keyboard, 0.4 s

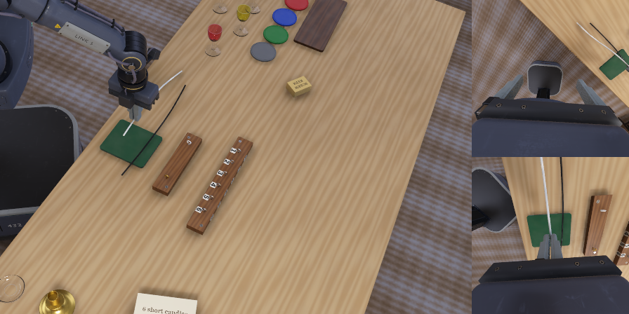R -133 1135 882, 0 100 0, 92 0 -40, 3. L -193 973 1198, 0 100 0, 18 0 -98, 110. Camera 2036, 9 82 56, 99 -11 0

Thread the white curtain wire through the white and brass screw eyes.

R> d83 r11 w28 e1 x2
